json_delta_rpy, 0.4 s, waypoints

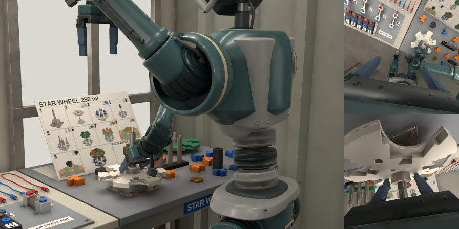R 441 -87 77, 69 -29 -66, 38 92 0, 65. L 402 109 464, 0 0 -100, 0 -100 0, 110. Base. Camera -471 1078 527, 54 -82 -18, -84 -55 1

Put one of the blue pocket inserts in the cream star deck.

{"right": {"position": {"x": -31.6, "y": 12.9, "z": 35.4}, "rotation": {"roll": 0.4, "pitch": 0.3, "yaw": 0.5}}, "left": {"position": {"x": -0.1, "y": 0.1, "z": 0.1}}}
